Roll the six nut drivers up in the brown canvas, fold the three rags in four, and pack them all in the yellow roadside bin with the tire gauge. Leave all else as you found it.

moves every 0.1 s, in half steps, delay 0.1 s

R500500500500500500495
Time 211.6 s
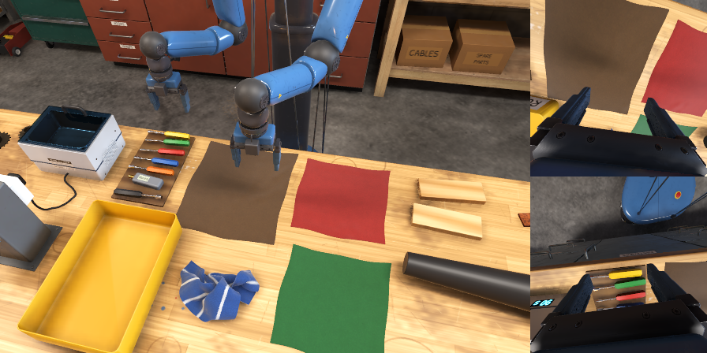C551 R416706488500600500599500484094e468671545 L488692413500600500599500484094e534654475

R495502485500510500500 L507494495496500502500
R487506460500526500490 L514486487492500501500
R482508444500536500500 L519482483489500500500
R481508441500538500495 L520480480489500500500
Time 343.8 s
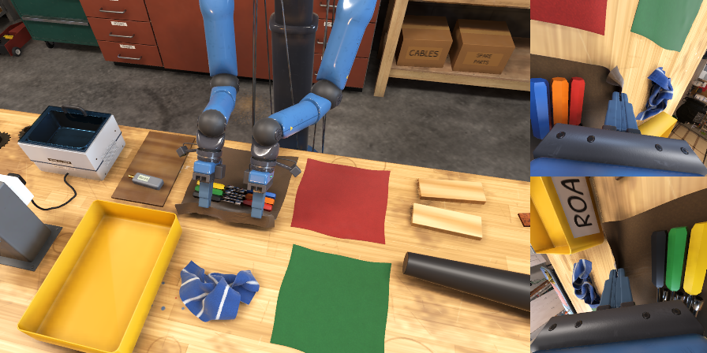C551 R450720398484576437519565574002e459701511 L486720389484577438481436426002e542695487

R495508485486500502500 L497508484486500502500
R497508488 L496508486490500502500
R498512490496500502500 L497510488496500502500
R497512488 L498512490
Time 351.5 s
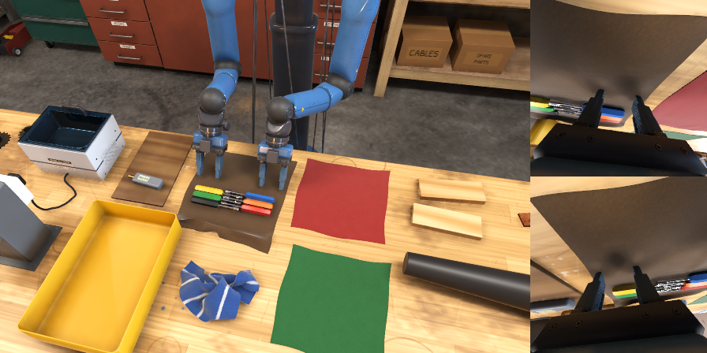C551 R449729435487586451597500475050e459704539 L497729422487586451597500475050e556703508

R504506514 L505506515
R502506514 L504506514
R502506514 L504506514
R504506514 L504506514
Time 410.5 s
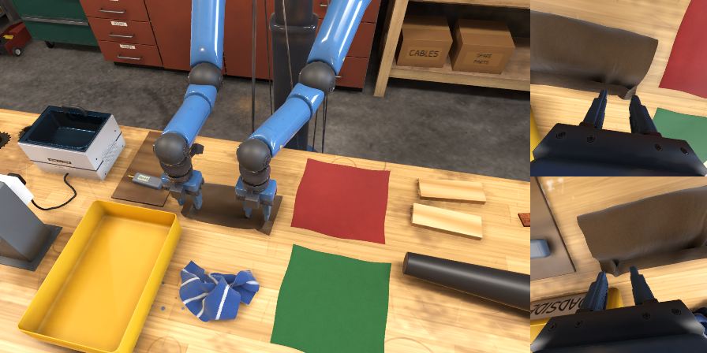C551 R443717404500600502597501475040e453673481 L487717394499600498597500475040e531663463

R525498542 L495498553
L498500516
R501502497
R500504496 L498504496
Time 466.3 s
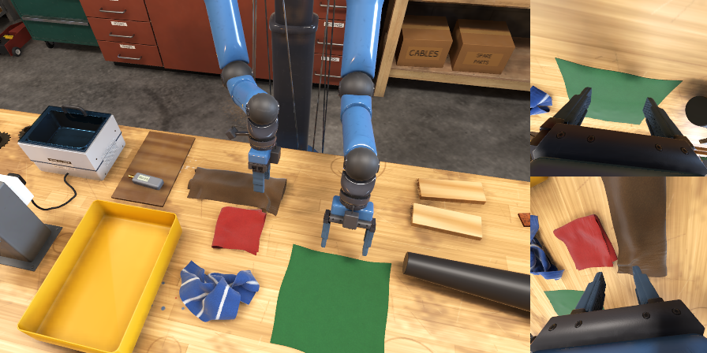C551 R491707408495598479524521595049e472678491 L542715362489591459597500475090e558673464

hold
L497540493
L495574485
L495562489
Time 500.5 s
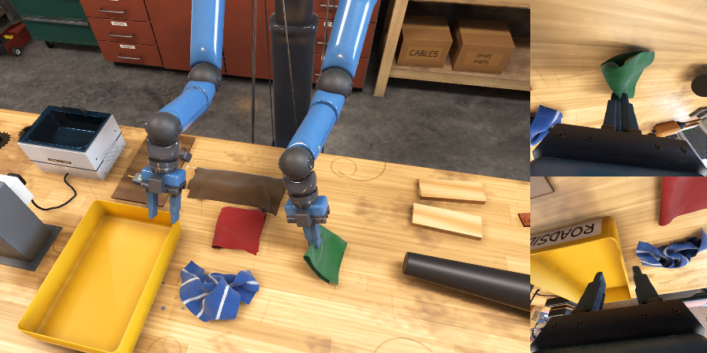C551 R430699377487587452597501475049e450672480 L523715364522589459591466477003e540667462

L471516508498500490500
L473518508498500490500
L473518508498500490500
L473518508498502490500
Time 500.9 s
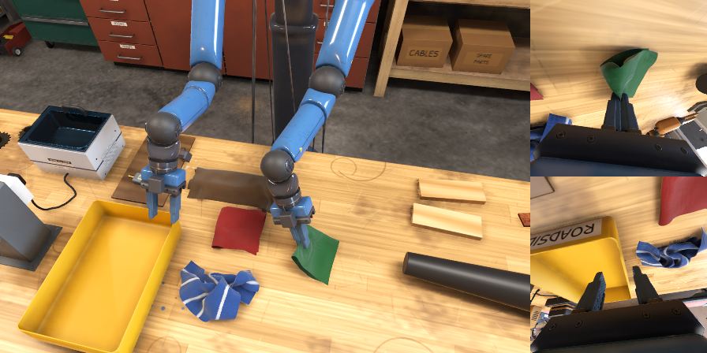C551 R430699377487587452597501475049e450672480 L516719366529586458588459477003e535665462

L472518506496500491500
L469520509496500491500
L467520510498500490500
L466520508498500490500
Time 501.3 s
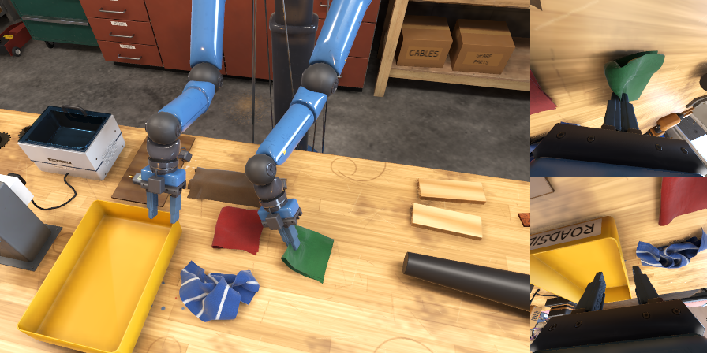C551 R430699377487587452597501475049e450672480 L510723368535582456585452478003e529660461

L468520507499500492500
L483512505
L495502502
L501500502500500500500
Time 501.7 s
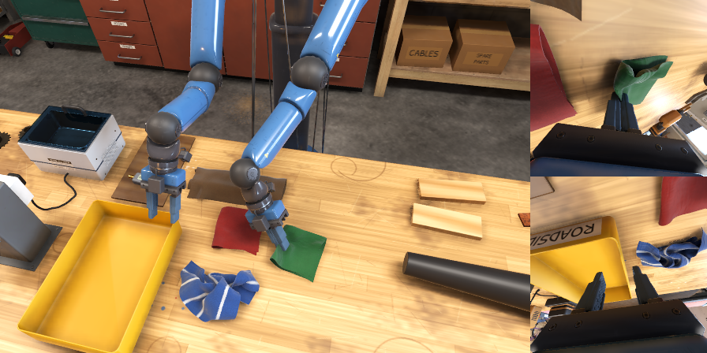C551 R430699377487587452597501475049e450672480 L504727369539580455582448479003e524655458

hold
L500500500500500500518
L498498501502500504500
L496496502501500506500
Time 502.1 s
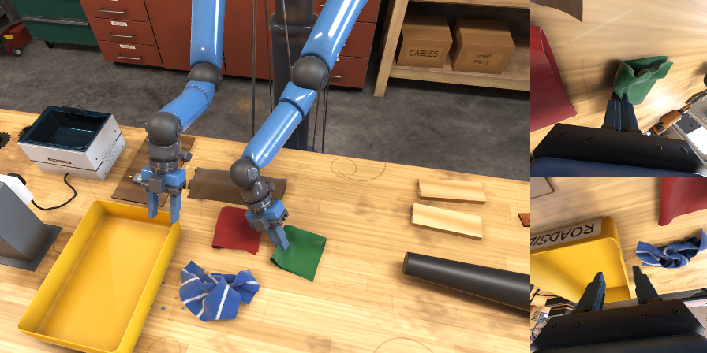C551 R430699377487587452597501475049e450672480 L504727369539580455583448479003e525655459

hold
L500498500501500502500
hold
hold
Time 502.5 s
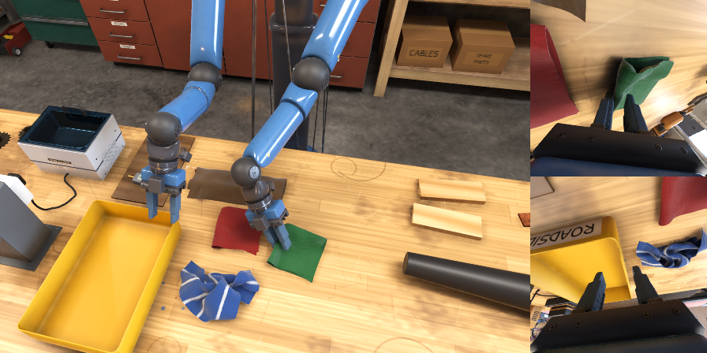C551 R430699377487587452597501475049e450672480 L504726369537582456584451478021e526656459

hold
L498498501
L486500504501500508500
L475502507504500518500
L471502508505500522500
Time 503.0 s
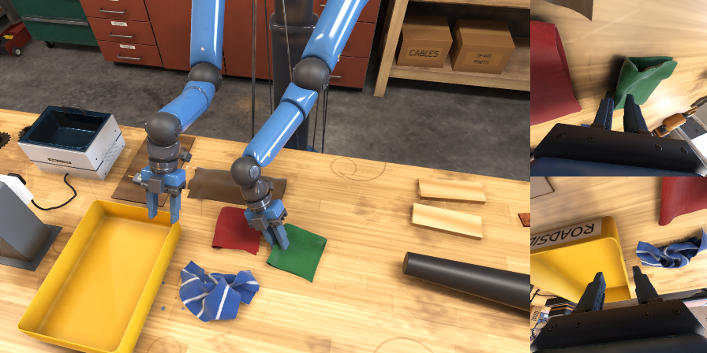C551 R430699377487587452597501475049e450672480 L501726370531585457587456478021e526657460

L471502508506500524500
L469498509506500524500
L470490507505500522509
L482472504503500523500
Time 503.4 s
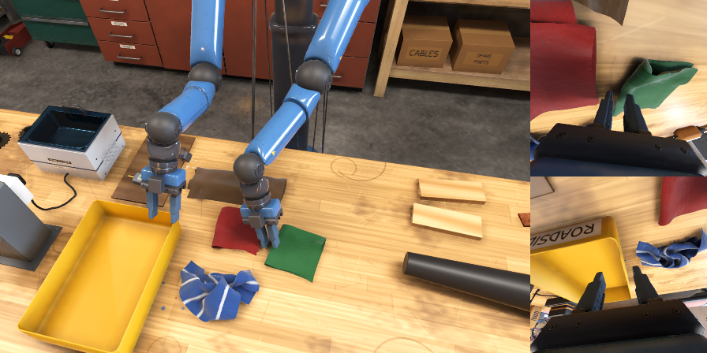C551 R430699377487587452597501475049e450672480 L494726372516590461593473476021e528660461

L493456503502502523518
L499450503502502523500
L497446499502500523513
L494432481503500523500
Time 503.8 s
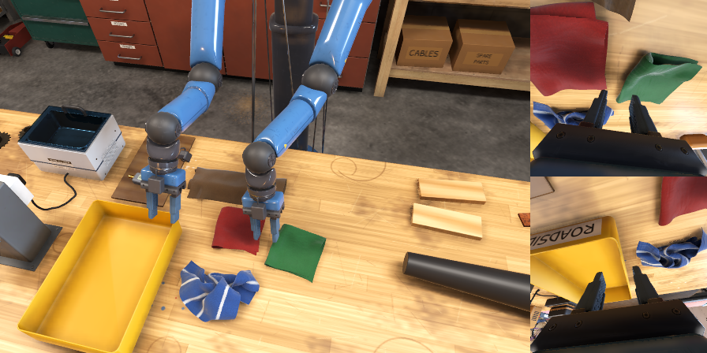C551 R430699377487587452597501475049e450672480 L493715372500592462596490476050e534665463

L492422466504500520500
L493448475504500514500
L497484493
L500500500500500500500
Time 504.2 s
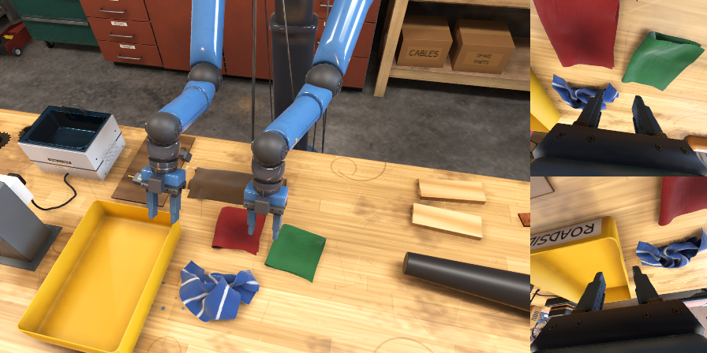C551 R430699377487587452597501475049e450672480 L492705367490593464597501475050e534661459

hold
R504498498 L498494496498500501496
R522494480507506497500 L485478476490500502500
R541488458515512494500 L470462452480500504492
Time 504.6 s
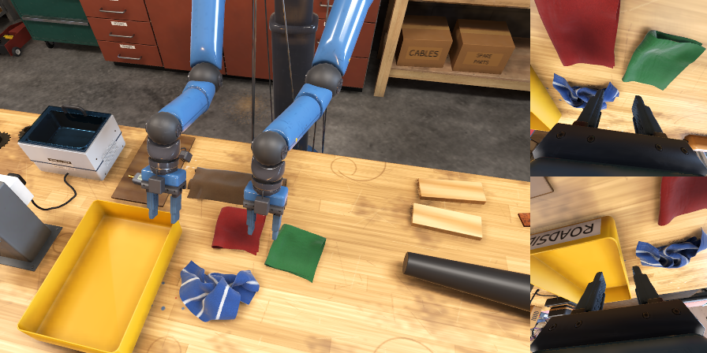C551 R432699375487588454596500473049e451670478 L490703365490592461597501475050e534660458

R548484446517516495500 L464454442476500506500
R549486448517516495497 L465456445476500506500
R548484450517514495500 L477472468
R546482456515514495500 L492488491494500501500
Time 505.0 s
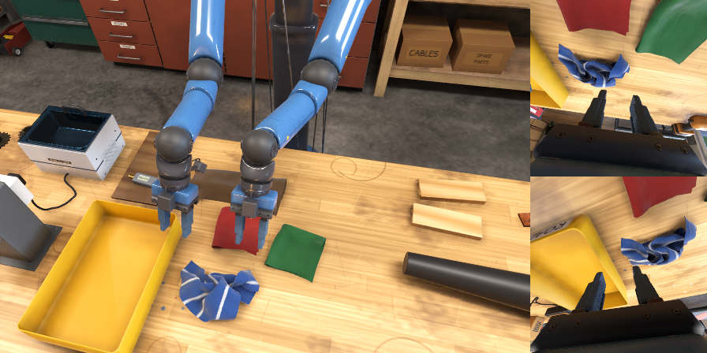C551 R442696363486594468592500462049e455653461 L483694355486585448597501475042e530654455

R530486474509508496500
hold
R501500502
hold
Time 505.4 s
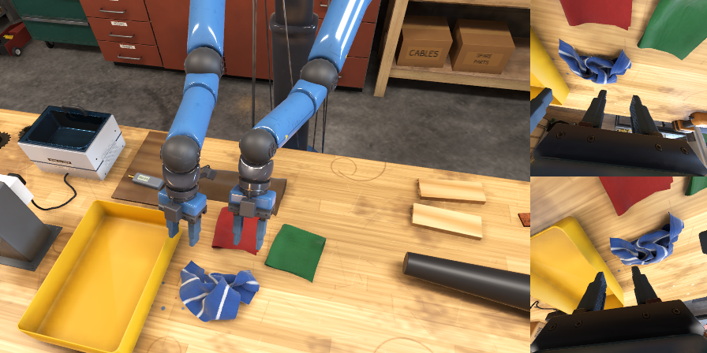C551 R446694360487595472591500459046e456644456 L483694355486584447597500475042e530655455

R500502500500500500500
hold
hold
R501498502
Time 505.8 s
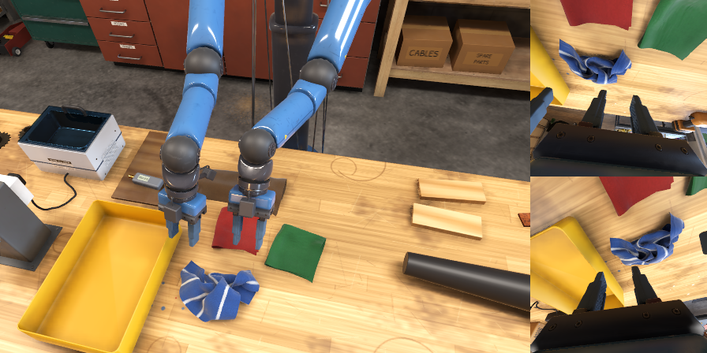C551 R446695359487595472591500458046e456644456 L483694355486584447597500475042e530655455

hold
L501500502
R500506500e500508500 L501506502e500508500
R500520500e500522500 L500520500e500522500
R500536500e500538500 L500536500e500536500
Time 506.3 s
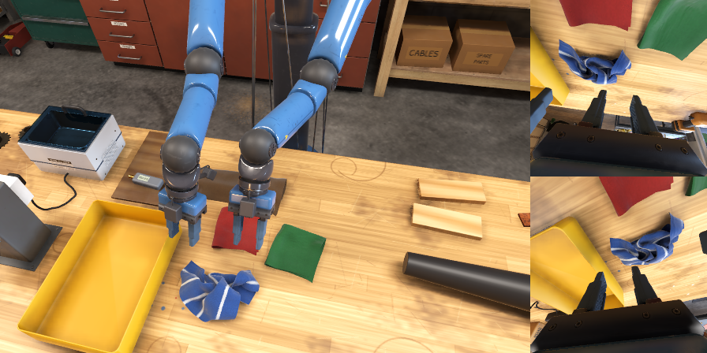C551 R446696360487595472591500459046e456646456 L483695355486584447597500475042e530657455

R500548500e500544500 L500548500e500544500
R500556500e501544502 L500556500e501544502
R500548500e500542500 L500548500e500540500
R500538500e500540500 L501538502e500540500
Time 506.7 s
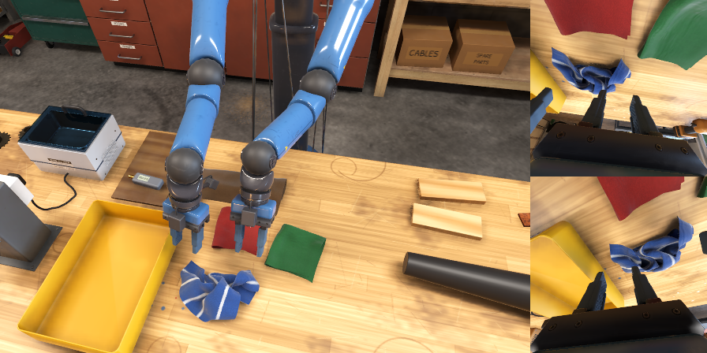C551 R446707360487595472591501459046e456655456 L483706355486584447597500475042e530666455

R500534500e500540500 L501536502e500540500
R501538502e500542500 L501538502e500540500
R501540502e500542500 L500538500e500540500
R500534500e500540500 L500534500e499540498
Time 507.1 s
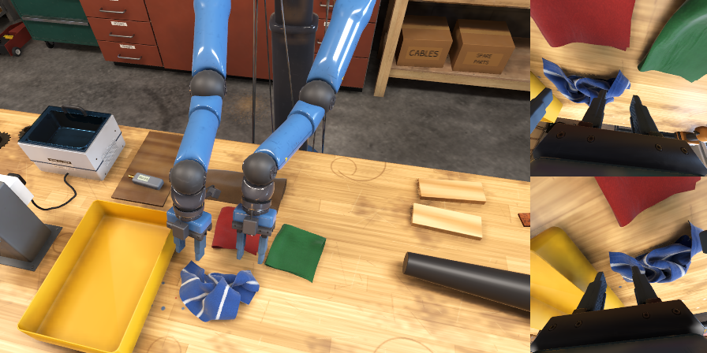C551 R446715360487595472591500459046e456664456 L484715355486584447597500475042e530675455

R500522500e500536500 L500522500e499534498
hold
hold
hold
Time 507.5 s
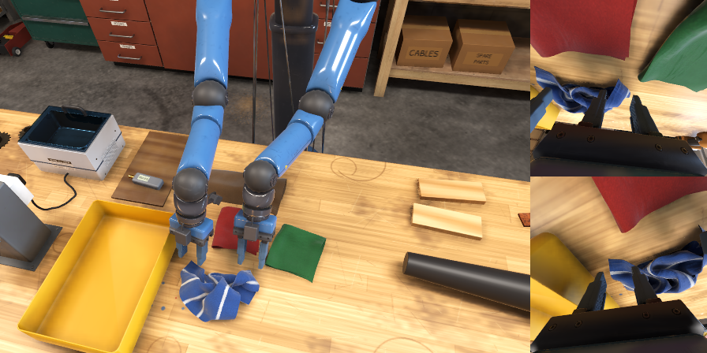C551 R446719360487595472591500459046e456669456 L483719354486584447597500475042e530680455

L501502502
hold
R498506495498500501503 L499508498
R491524475491500504500 L496528491
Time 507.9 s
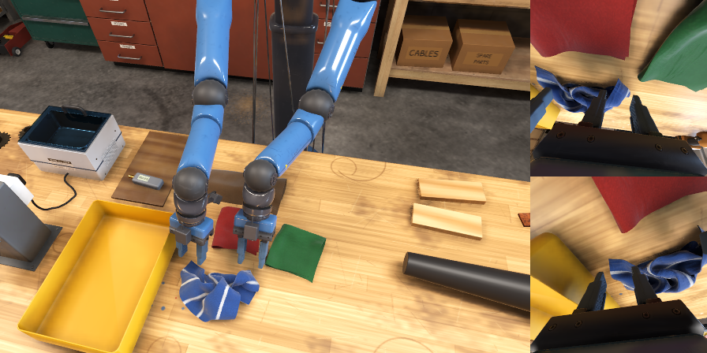C551 R446720360487595472591500459046e456669456 L483719355486584447597500475042e530680455

R487536466487500506500 L495542485
R490530478 L497532488
R496520491 L498518495
R499516498 L498512496
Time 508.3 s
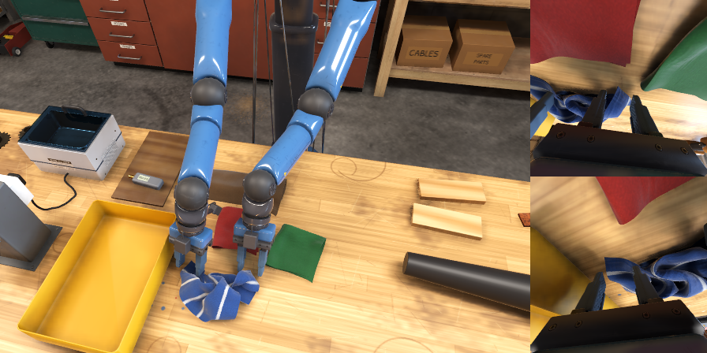C551 R444726354484593467591501458049e456665454 L483726352486584447597500475042e529677453

R500514500 L498510496
R500512500 L498510496
R500512500 L498510496
R500508500
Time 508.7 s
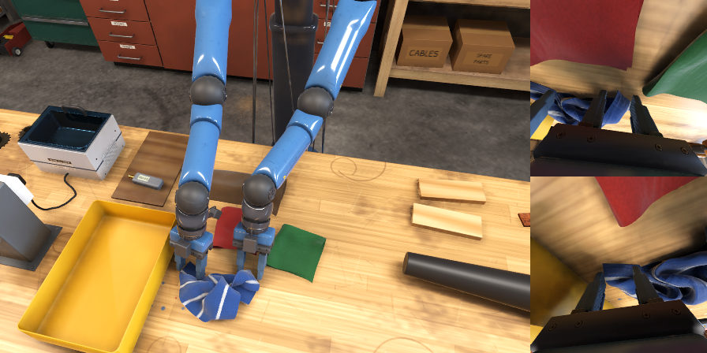C551 R444729354484593466591500458049e456663453 L482729351486584447597500475042e529675452

hold
hold
R500506500500500500493 L499502498500500500496
hold
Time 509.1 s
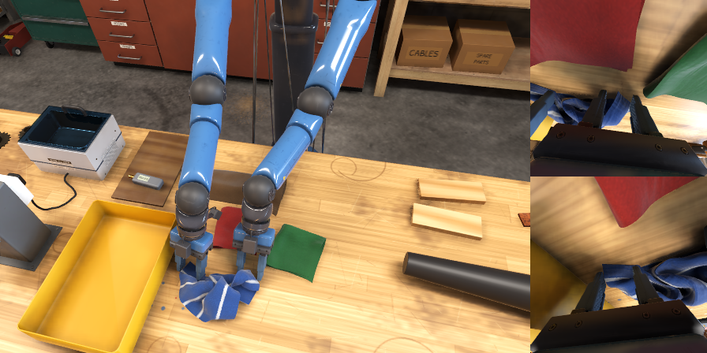C551 R444729354485593466591500459048e456663453 L482729351486584447597500475042e529675452

hold
R502506499
R501506502501500502496 L499502498500500500496
R501506502
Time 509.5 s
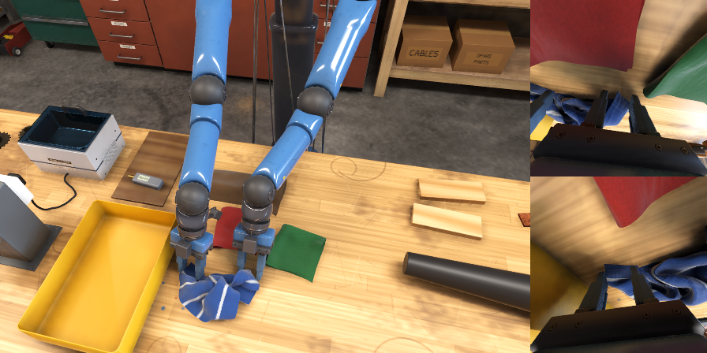C551 R444729354484593466591500459038e456664453 L482729351486584447597500475034e529675452

hold
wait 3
R501506502502500499495 L499502498500500500495
hold
hold
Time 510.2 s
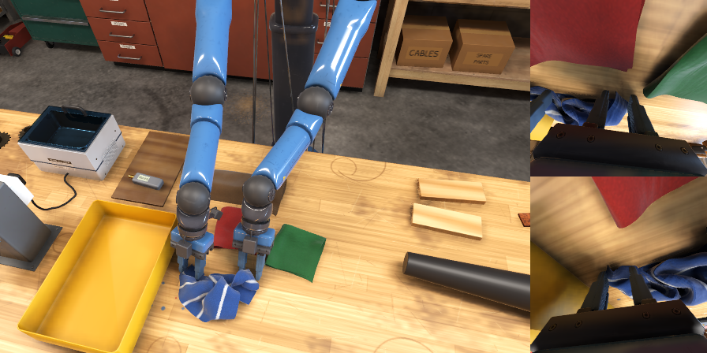C551 R444729354484593466591500458037e456663453 L482729351486584447597500475034e529675452

R502506499
hold
R501506502
R501506502501500502495 L499502498500500500496
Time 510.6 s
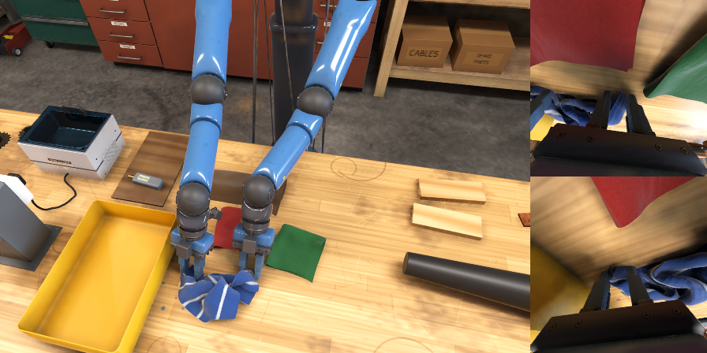C551 R444729354485593466591500459032e456663453 L482729351486584447597500475029e529675452

hold
hold
R501506502502500499495 L499502498500500500496
hold
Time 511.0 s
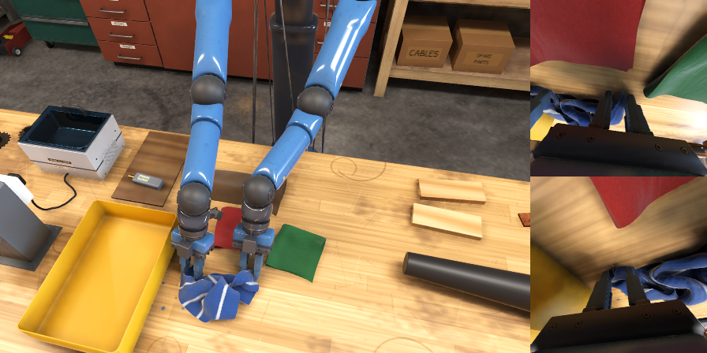C551 R445729354484593466591500459023e456663453 L482729351486584447597500475021e529675452

hold
R501506502500500500496 L499502498500500500496
hold
hold
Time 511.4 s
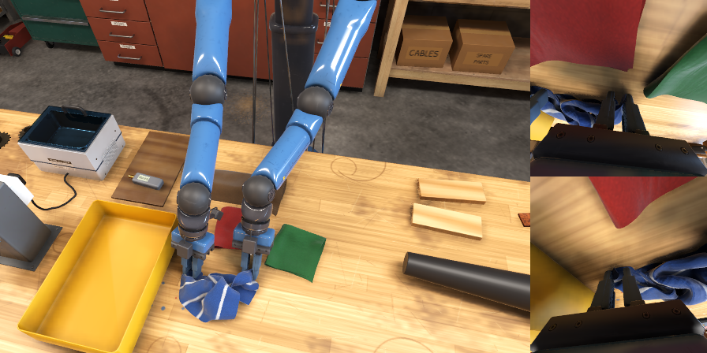C551 R445729354484593465591500459019e456663453 L482729351486584447597500475017e529674452

R503506501503500501494 L497502499500500500496
hold
hold
R501506502500500500494 L499502498501500502493
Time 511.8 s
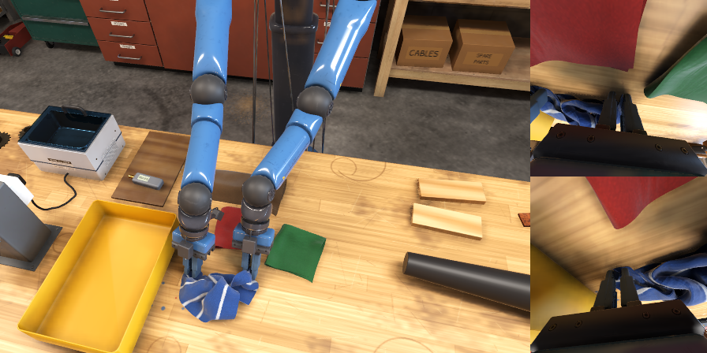C551 R445729354484593466591501459013e457662452 L482729351486584447597500475013e529674452

R501506502500500500494 L499502498501500502493
R501506502502500499495 L499502498500500500495
hold
hold
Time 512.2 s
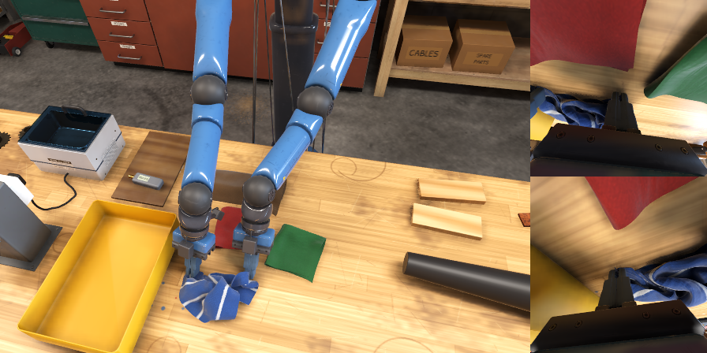C551 R445729354484593466591501459003e457662452 L482729351486584447597500475002e529674452

R498506501
hold
hold
hold
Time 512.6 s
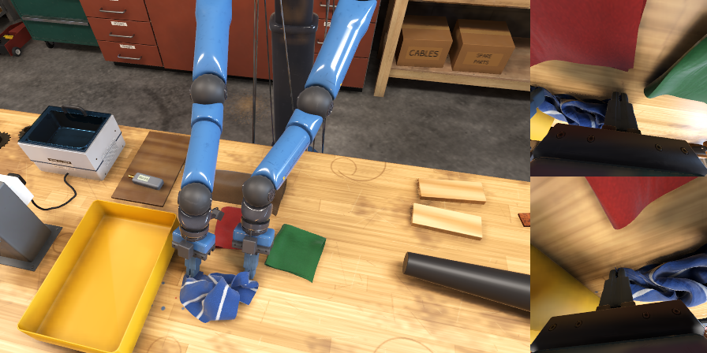C551 R445729354484593466591500459002e457662452 L482729351486584447597500475002e529674452

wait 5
R502484504498492501500 L502482499
R504462509496482502500 L505460498
R504448514496478502500 L508450499
R505444515496478502500 L511450500
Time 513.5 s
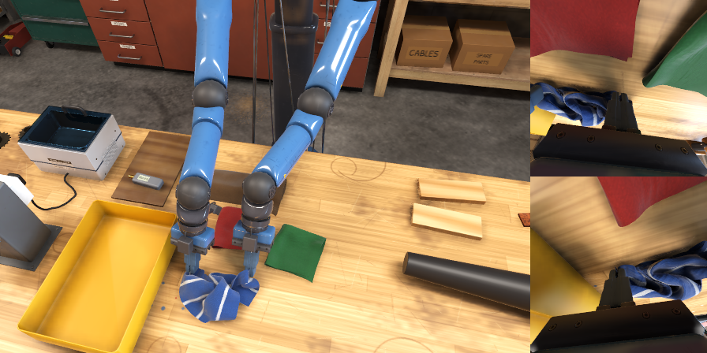C551 R446722355487592463595501469002e456671457 L483722350486584448597501475002e529675452

R505446515494486501500 L518448501
R501448517492496501500 L527446501
R501448517492500501500 L534448503
R501448517493500503500 L534448503
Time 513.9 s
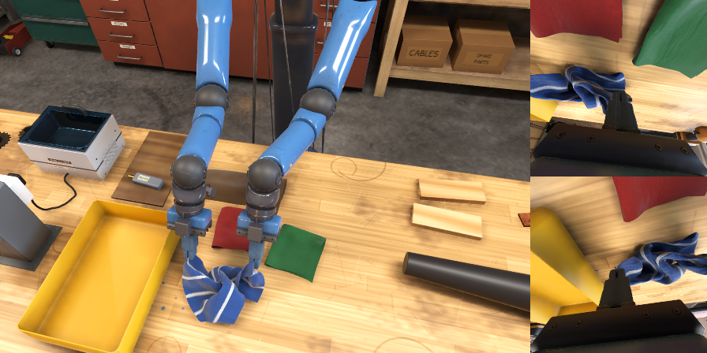C551 R446710359489589457597500474002e456678462 L488711351486584447597500475002e532677452

R501446517491500504500 L532446503
R501450517492500501500 L529450502
R500470511496500500500 L518470501
R499492503498500501500 L504490500
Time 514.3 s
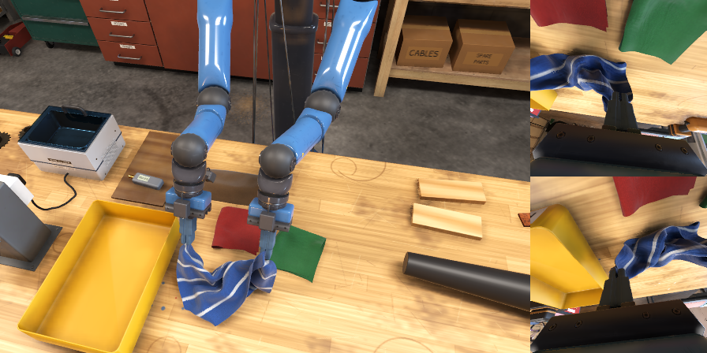C551 R446701362487587452597500474002e457681464 L494701351486584447597501475002e534677451

hold
R500500500
hold
hold
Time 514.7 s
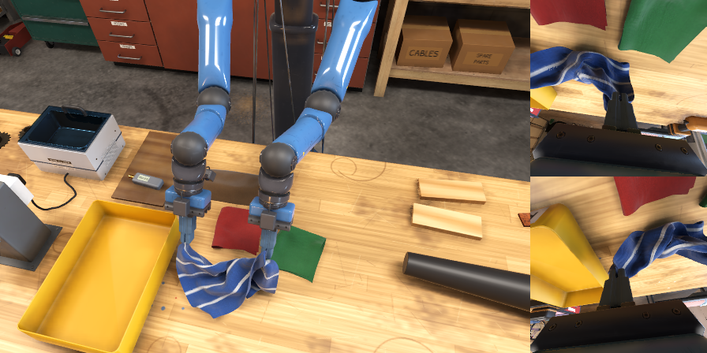C551 R446701362487587452597500474002e457681464 L494701351486584448597500475002e534677451

R500496500 L501496502
R500490500e499490498 L501490502e500492500
R500480500e500478500 L500480500e500480500
R500468500500498500500e500466500 L500468500e500466500
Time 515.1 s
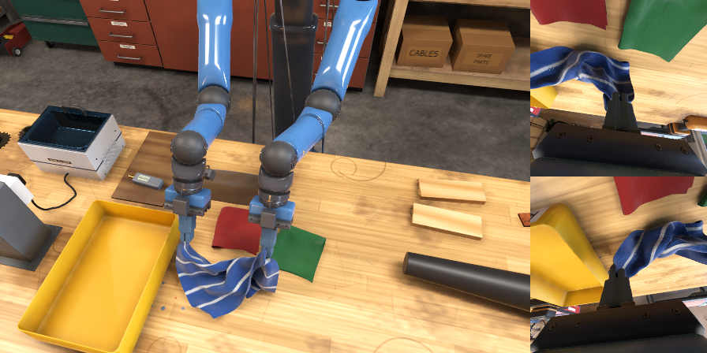C551 R446698362487587452597500474002e457679464 L494699351486584447597500475002e534675451

R501456502e500460500 L501456502e500458500
R501446502e499454498 L501446502e499454498
R501446502e501454497 L501446502e499454498
R501454502e500456500 L500454500e499456498
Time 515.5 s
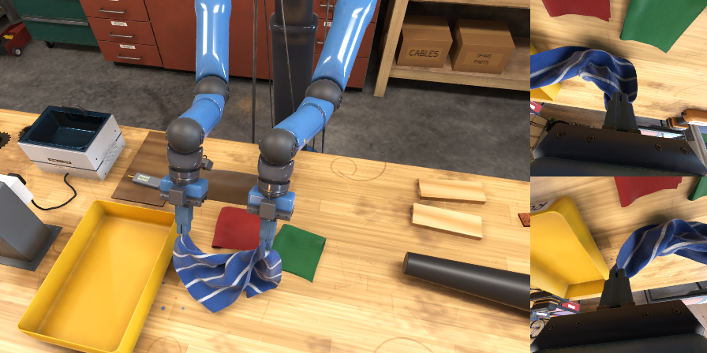C551 R446688362487587452597500475002e457669463 L494688351486584447597500475002e534665450

R500460500e500458500 L500460500e500458500
R500456500e500458500 L500456500e500458500
R498458501e500460500 L501458502e500460500
R499460503e500460500 L501458502e500460500
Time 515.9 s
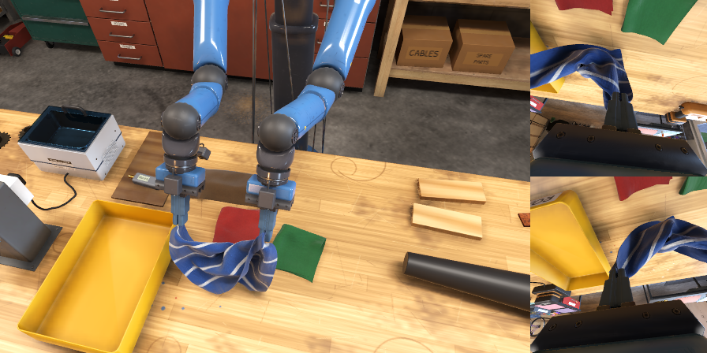C551 R446678362487587452597500475002e456660463 L494678351486584447597500475002e534656450

R501460502e500460500 L501460502e500460500
R500460500e500460500 L500460500e500460500
R500462500e500460500 L500462500e500460500
R500458500e500458500 L498458501e500458500
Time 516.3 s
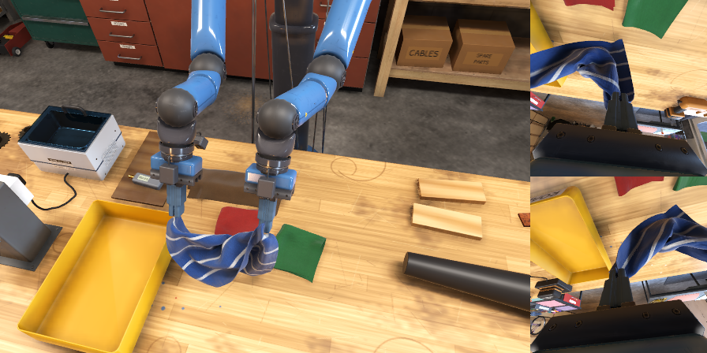C551 R446670362487587452597500475002e456651463 L494670351486584447597500475002e534647450

R501456502e500458500 L498456501e500458500
R501456502e500458500 L501456502e500460500
R501462502e501460502 L501462502e501460502
R500470500e502462504 L500470500e502462504
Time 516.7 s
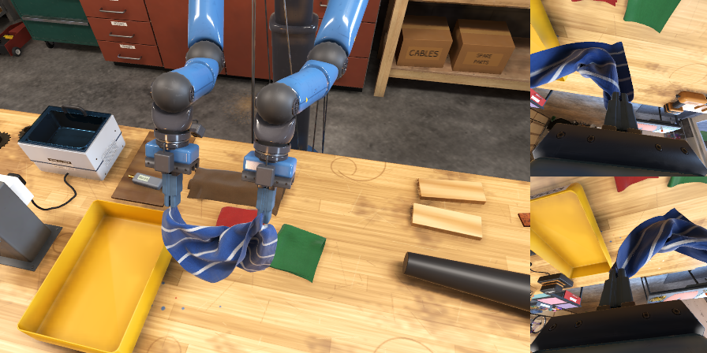C551 R446660362487587452597500475002e456642463 L494661351486584447597500475002e534638450

R500482500e501476502 L500482500e501476502
hold
hold
hold
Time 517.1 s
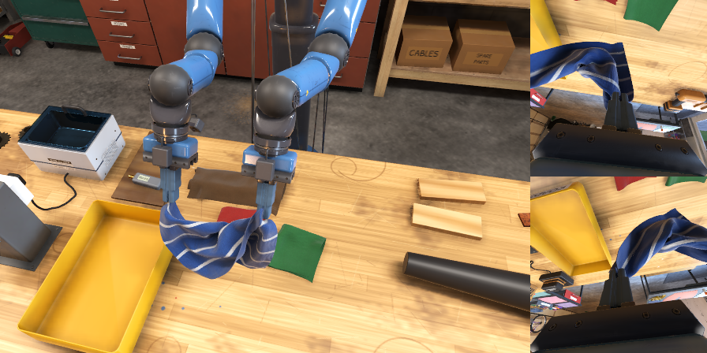C551 R446659362487587452597500475002e457639464 L494659351486584448597500475002e534635451

hold
hold
hold
hold
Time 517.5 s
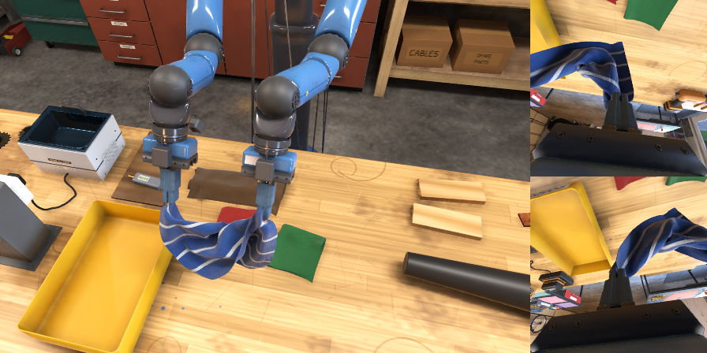C551 R446658362487587452597500475002e456639464 L494659351486584447597500475002e534635451

hold
R503496531498500501500 L507496530498500501500
R506494563495500502500 L511492561496500502500
R510492577494500501500 L513492575
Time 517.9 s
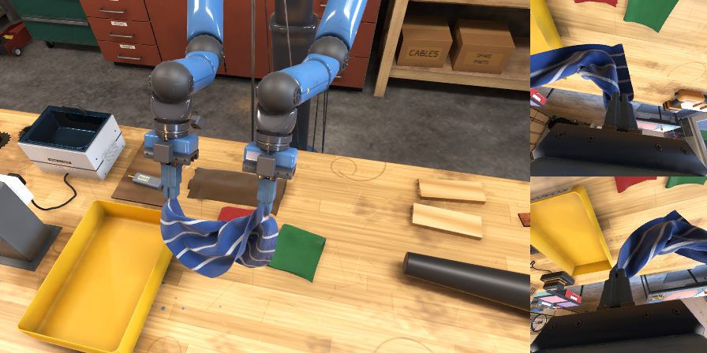C551 R447658368486586450597501475002e457645469 L495658357485583446597501475002e535641455

R510490578494500501500 L513490575496500500500
R508492577495500502500 L514492572
R506494574496500502500 L513494571498500501500
R507494571496500500500 L513494569498500501500
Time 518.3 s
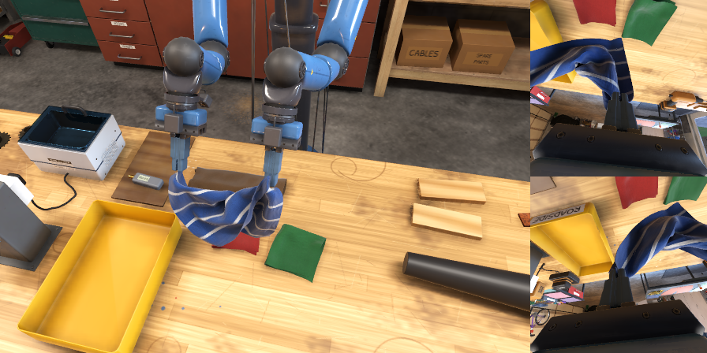C551 R449656385486583446597500475002e458655480 L498656373485581444597501475002e538651465

R507496571494500501500 L513494569496500502500
R506494574495500502500 L513494569
R507492576495500502500 L513492571497498499500
R509492575 L514492572496498500500
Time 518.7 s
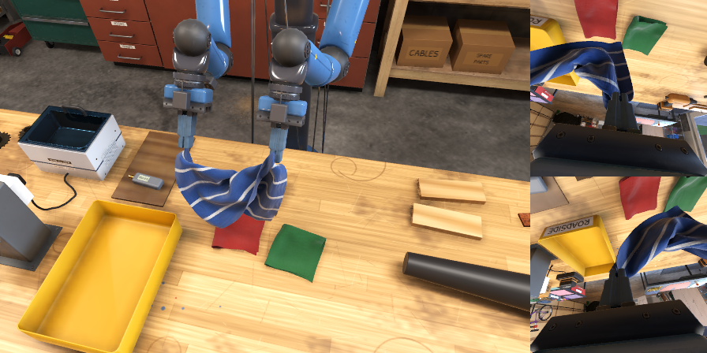C551 R451655400485580442597500475002e459663492 L501655388485580442597500475002e541659475

R507494571496500502500 L512494567496500502500
R503496542 L506496539
R501500513 L503498512
hold
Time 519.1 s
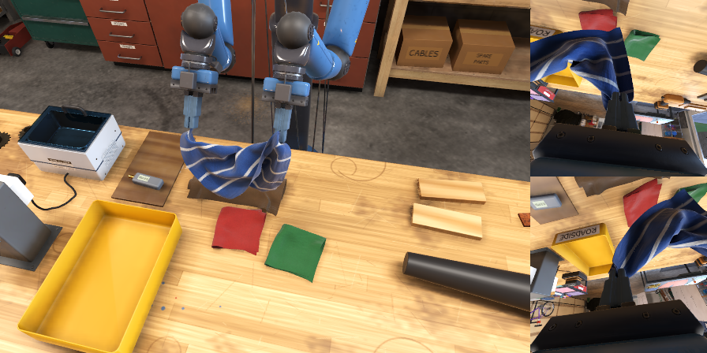C551 R452654410484579441597500475002e460666499 L503654397484579440597501475002e543663481

hold
hold
hold
hold
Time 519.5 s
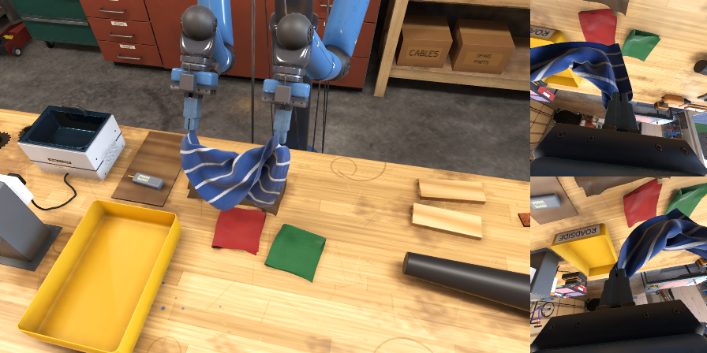C551 R452654410484579441597501475002e460666499 L503654397484579441597501475002e543663481

R500496504 L500498504
hold
R500500500
hold
